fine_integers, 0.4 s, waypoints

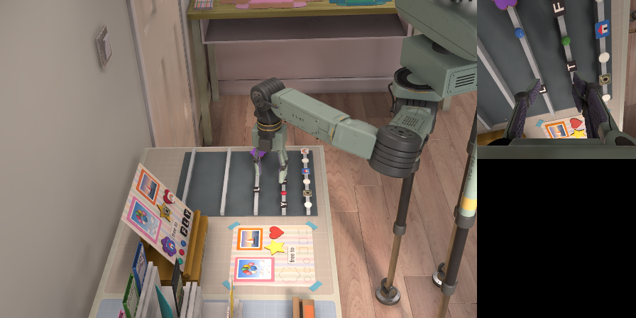R 623 -61 63, 0 1 -100, -79 61 0, 57. Base. Camera 1050 1100 1031, -22 -77 -60, -95 32 -6
62290,-6112,6350,-13767,28194,72,5673,0,0,0

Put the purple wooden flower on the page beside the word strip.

60432,-20563,5433,-10606,29565,12,5674,-7,-17,1
